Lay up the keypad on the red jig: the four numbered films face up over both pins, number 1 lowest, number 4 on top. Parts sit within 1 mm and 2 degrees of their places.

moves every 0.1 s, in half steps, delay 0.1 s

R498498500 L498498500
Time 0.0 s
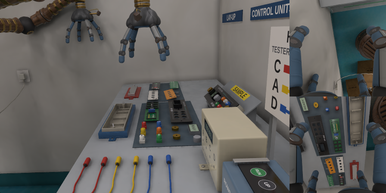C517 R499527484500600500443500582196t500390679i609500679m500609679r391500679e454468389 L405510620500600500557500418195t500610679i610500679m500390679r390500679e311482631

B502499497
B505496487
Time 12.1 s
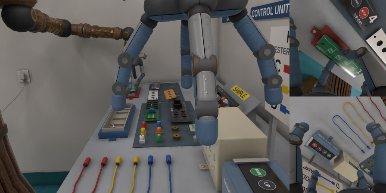C517 R517527329500600500507500600196t500390679i609500679m500609679r391500679e423469285 L477578585500600500600500495031t500524680i639500664m500474680r363500665e376492611

L498510498
L498508498
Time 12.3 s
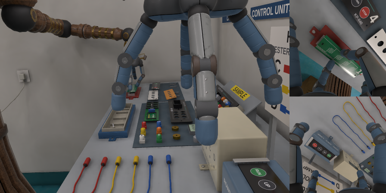C517 R517527329500600500507500600196t500390679i609500679m500609679r391500679e423469285 L477579585500600500600500495031t500524680i639500664m500473680r363500665e376493611

L498506500
hold
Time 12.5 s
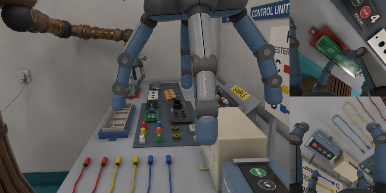C517 R517527329500600500507500600196t500390679i609500679m500609679r391500679e423469285 L477580585500600500600500495031t500524680i639500664m500473680r363500665e376493610

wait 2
L498496498t500498498m500505497r499500499
Lt500509500i503500497m500494499r496500496
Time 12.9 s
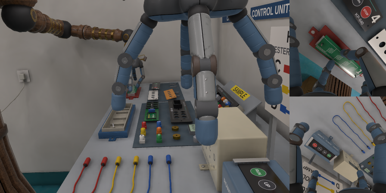C517 R517527329500600500507500600196t500390679i609500679m500609679r391500679e423469285 L477581585500600500600500495031t500524679i639500664m500473680r363500665e376494610

L498496498t500519500i505500495m500481499r492500493
Lt500523500i505500496m500477500r490500491
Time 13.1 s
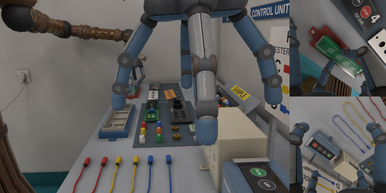C517 R517527329500600500507500600196t500390679i609500679m500609679r391500679e423469285 L477580585500600500600500495038t500529679i638500664m500471679r364500666e376493610

L498494500t500517500r490500492
L498490498r494500494
